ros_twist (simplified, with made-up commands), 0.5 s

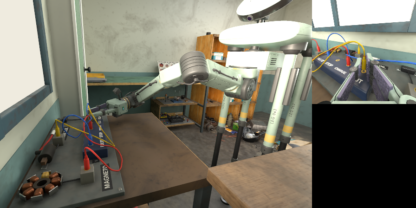R 890 -207 77, 94 32 -8, 32 -95 1, 10. Base. Camera 1020 451 310, -53 -80 -27, -84 54 5

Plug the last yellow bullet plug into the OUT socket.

twist: {linear: {x: -0.001, y: 0.000, z: -0.014}, angular: {x: 0.00, y: 0.00, z: 0.00}}
gripper: {position: 0.000}
cmd_vel: {linear: {x: 0.000, y: 0.000}, angular: {z: 0.000}}
